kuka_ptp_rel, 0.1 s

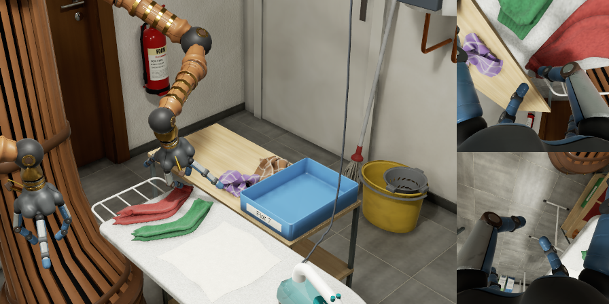R joints 88 80 -127 126 58 -68 3, 413 -420 973, 0 0 -100, 70 71 0, 46, tips 0 -33 179, 146 0 158, 0 33 179, -146 0 157. L joints 24 60 -105 95 55 -99 170, 565 66 943, -1 34 -94, 2 -94 -34, 34, tips 0 27 179, 146 0 158, 0 -27 179, -146 0 158. Torso joints 559. Base. Camera 1616 -1398 2124, -44 74 -52, 87 50 -2

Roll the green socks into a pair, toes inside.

R: PTP_REL {A1 -0.01, A2 -0.05, A3 -0.05, A4 -0.06, A5 -0.06, A6 0.03, A7 -0.01}
R: GRIP(45.5)
L: PTP_REL {A1 2.70, A2 0.72, A3 0.13, A4 2.91, A5 0.34, A6 0.41, A7 -1.30}
L: GRIP(34.2)
